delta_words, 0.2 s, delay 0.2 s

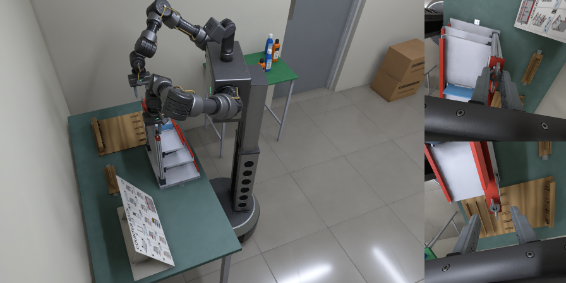R -340 1133 1444, -1 100 0, -93 -1 -37, 47. L -234 1156 1184, -2 100 0, -92 -1 -39, 17. Base. Camera 2428, 2 72 70, 100 -3 0

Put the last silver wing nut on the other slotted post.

R left 1 L down 11 away 1 tipaway 0 close 17 B500500500
